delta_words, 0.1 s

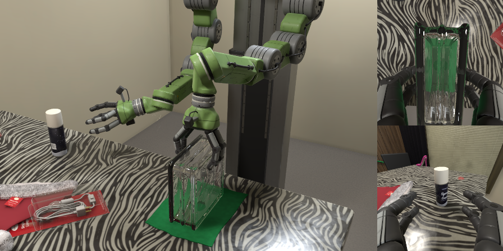R -334 592 1302, -97 24 -9, -9 0 100, 92, tips 18 -54 147, 18 54 146, -18 54 146, -18 -54 146. L 21 556 963, -9 98 -16, -88 0 47, 73, tips 18 45 146, 18 -44 146, -18 -44 146, -18 45 147. Camera 1471, 0 43 90, 100 1 0

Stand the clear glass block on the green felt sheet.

R away 1 tipaway 0 open 1t500499499i500500500m500500500r500500500 L up 4 away 2 tipaway 0 close 15t500463491i500552482m500552482r500447482
